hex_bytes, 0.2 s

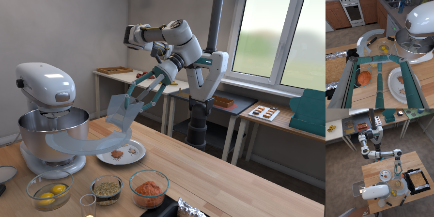R -87 225 601, -62 61 -49, -27 42 87, 0, tips 0 -4 197, 4 1 199, -7 5 199. Base. Camera 493, 3 34 94, 100 -8 0

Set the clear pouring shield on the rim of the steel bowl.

8537E08557B581A829A4C800800800800800800800800800800800800
